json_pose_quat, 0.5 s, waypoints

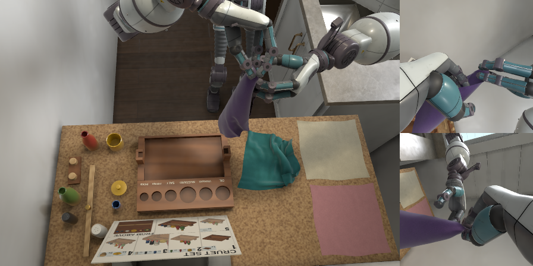R 781 -140 603, 68 25 -69, -25 96 11, 0, tips 17 46 153, 30 59 153, 6 62 154. L 750 -122 540, -14 -99 -5, -99 14 -1, 36, tips 22 -30 153, 30 -86 154, 6 -87 155. Base. Camera 1215 -303 1214, -40 4 -91, 3 100 3
{"right": {"position": [0.781, -0.140, 0.603], "rotation": [0.384, -0.094, 0.913, 0.099], "gripper": 0.000, "thumb": [0.017, 0.046, 0.153], "index": [0.030, 0.059, 0.153], "middle": [0.006, 0.062, 0.154]}, "left": {"position": [0.750, -0.122, 0.540], "rotation": [0.519, 0.474, -0.547, 0.455], "gripper": 0.036, "thumb": [0.022, -0.030, 0.153], "index": [0.030, -0.086, 0.154], "middle": [0.006, -0.087, 0.155]}, "base": [0.000, 0.000, 0.000]}

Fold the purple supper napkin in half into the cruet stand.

{"right": {"position": [0.781, -0.139, 0.603], "thumb": [0.022, 0.060, 0.150], "index": [0.029, 0.053, 0.151], "middle": [0.006, 0.060, 0.153]}, "left": {"position": [0.745, -0.117, 0.485]}}
